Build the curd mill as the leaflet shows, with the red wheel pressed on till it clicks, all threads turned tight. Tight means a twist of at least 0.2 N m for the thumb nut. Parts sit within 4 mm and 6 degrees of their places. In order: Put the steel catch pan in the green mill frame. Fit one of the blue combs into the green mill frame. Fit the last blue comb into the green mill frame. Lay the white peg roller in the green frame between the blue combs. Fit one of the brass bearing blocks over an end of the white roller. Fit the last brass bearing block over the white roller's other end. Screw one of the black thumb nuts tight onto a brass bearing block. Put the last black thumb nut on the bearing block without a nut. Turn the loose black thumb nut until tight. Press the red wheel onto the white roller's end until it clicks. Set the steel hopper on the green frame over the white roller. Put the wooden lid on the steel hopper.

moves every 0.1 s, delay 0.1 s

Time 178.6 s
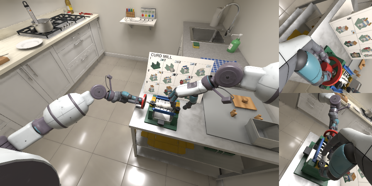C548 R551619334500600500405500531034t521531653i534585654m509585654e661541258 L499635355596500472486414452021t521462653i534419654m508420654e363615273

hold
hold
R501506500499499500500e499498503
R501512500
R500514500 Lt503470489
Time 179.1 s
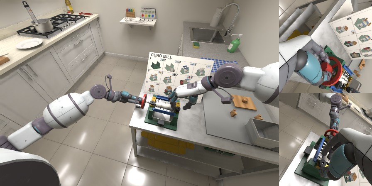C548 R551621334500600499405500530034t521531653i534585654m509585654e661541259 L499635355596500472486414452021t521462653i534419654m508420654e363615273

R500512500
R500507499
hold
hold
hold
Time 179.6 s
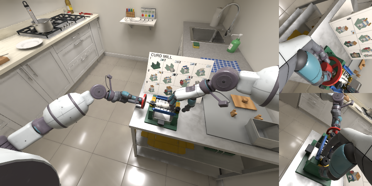C548 R551625334500600499405500530034t521531653i534585654m509585654e660542259 L499635355596500472486414452021t521462653i534420654m508420654e363615273

Rt500501500m500499500
Rt500505500i500496500m500496500
hold
Rt500504500i500496500m500496500 L500500500
Rt500504500i500496500m500496500
Rt500504500i500496500m500496500
Rt500504500i500496500m500499500
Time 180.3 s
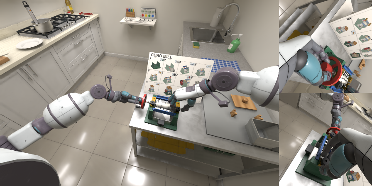C548 R551625334500600500405500530022t521537653i534579654m509580654e660542259 L499635355596500472486414452021t521462653i534420654m508420654e363615273

Rt500504500i500496500m500501500
Rt500499500i500496500
Rt500501500i500501500m500499500
Rt501511497i499496499m500494498
Rt502520494i498492497m499491497
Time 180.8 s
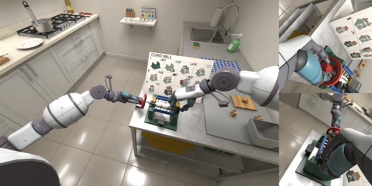C548 R551625334500600500405500530017t522540653i534576654m509579654e660542259 L499635355596500472486414452021t521462653i534420654m508420654e363615273

Rt501517494
Rt502519494i499491497m499491497
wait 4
L502499500500499500500
L504499500
L505499499500499500500
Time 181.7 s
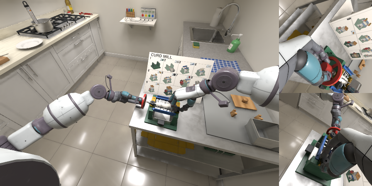C548 R551625334500600500405500530014t522542653i534575654m508577654e660542259 L500635355596500473486414451021t521462653i534420654m508420654e363616273

Rt501518494m500493497 L505500498
L505500498
L506500498
L506500498
L505500498
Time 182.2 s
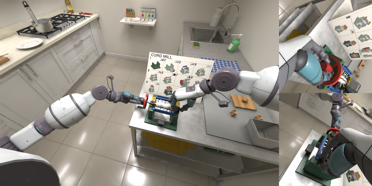C548 R551625334500600500405500530014t522542653i534575654m508577654e660542259 L503635354596500473487414451021t521462653i534420654m508420654e364617273

L505499498
L505499498
L505500499
L505500499
L505500498
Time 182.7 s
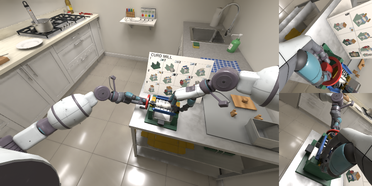C548 R551625334500600500405500530014t522542653i534575654m508577654e660542259 L506634353596500473487414451021t521462653i534420654m508420654e366618274

L505500498
Rt501521493i498491497m500492497 L507500497
Rt501525491i498490496m500491496 L509500497
Rt502527490i498488496m500489496 L511500496
L513500495t504469488i498516495
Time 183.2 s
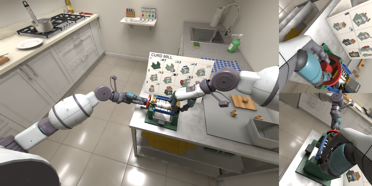C548 R552625334500600499405500530014t522541653i534574654m509577654e661542259 L507634353596500474487414451021t521462653i534420654m508420654e367618274

Ri498489496 L514500494
R502500500t502528489m500490495 L501500499
hold
hold
Rt501525491i497487496m499488495
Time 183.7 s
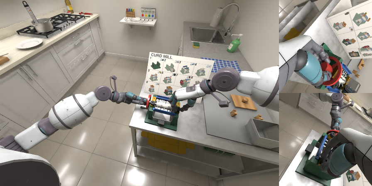C548 R551625334500600500405500530013t522543652i534576654m509578654e661542259 L506634353596500473487414451021t521462652i534420654m508420654e366618274

hold
hold
Rt501521493i498489496m500490496 L499500500
Rt500517494i498491497m500492497 L495500502
Rt500518494i498490497 L495500502
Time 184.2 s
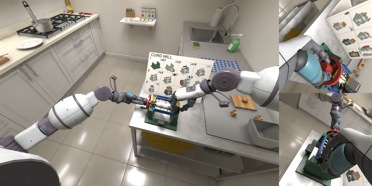C548 R551625334500600500405500530014t522543653i534576654m509578654e661542259 L506634354596500473487414451021t522462652i534420654m508420654e366618274

Rt501521492i498488496m500490496
Rt501524491i498487495m499488495
Rt501525491i498486495
R500500500 L500500500
R500500500m500488495
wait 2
Rt501521492i498489496m500490496 Lt503473491i497514496m500513495
Rt500509497i499495498m500496498 L498500501t501488497i499506498m500506498
R499500500t500499500i500501500m499500500 L496500502t500501500i501500500m499500500
Rm500501500 Li500499500m500499500
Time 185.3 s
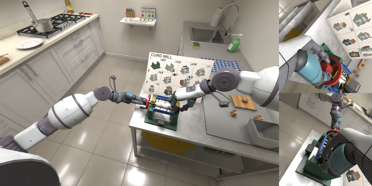C548 R551625334500600500405500530015t521542653i534576654m508578654e660542259 L505635354596500473487414452023t521463653i535419655m508419654e366618274

hold
Rt500500499i500501500m500501500 Lt500500499i500499500m500499500
Rt500499500i500502500m500502500 Lt500501500i500498500m500498500
Rt500493500i500507500m500507500 Lt500506500i500494500m500495500
Rt500487500i500510500m501512500 Lt500507501i499495500m501495500
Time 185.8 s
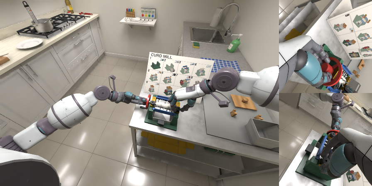C548 R551625334500600499405500530022t521538653i534580654m508582654e660542259 L505634354596500473487414451030t521466653i534415655m508416654e366617274

Rt500486500i499511500m501512500 Li499498500m501497500
Rt500488500i499511500m501510500 Lt500502500
Rt500490500i500511500m500509500
Rt500490500i500511500m500510500
Rt500489500i500511500m500511500
